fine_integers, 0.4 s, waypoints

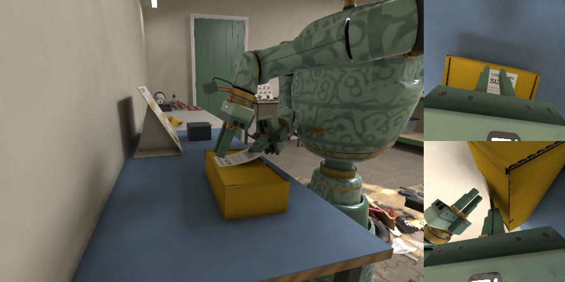R 456 47 97, 89 36 -28, -33 9 -94, 0. L 565 53 116, 36 -9 -93, -26 -97 -1, 22. Base. Camera 793 490 278, -41 -87 -27, -90 43 -1
45585,4683,9709,-14662,12290,-6792,18,56482,5349,11569,30182,-3948,5776,2183,0,0,0

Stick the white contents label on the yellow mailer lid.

45486,4693,9330,-14654,12280,-6796,0,55755,2812,8389,30175,-3933,5768,2183,4,-3,-3
